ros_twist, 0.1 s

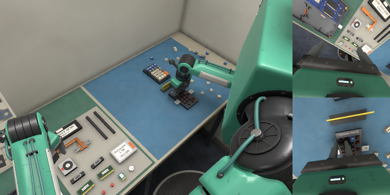R 337 -346 42, 8 -3 -100, -41 -91 0, 22. L 560 310 256, 0 0 -100, 0 -100 0, 110. Base. Camera 214 486 943, 21 -62 -76, -92 -39 6

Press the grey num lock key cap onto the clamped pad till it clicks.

right_twist: {linear: {x: 0.001, y: -0.007, z: -0.005}, angular: {x: 0.00, y: 0.00, z: 0.00}}
right_gripper: {position: 0.029}
left_twist: {linear: {x: 0.000, y: 0.000, z: 0.000}, angular: {x: 0.00, y: 0.00, z: 0.00}}
left_gripper: {position: 0.110}
cmd_vel: {linear: {x: 0.000, y: 0.000}, angular: {z: 0.00}}
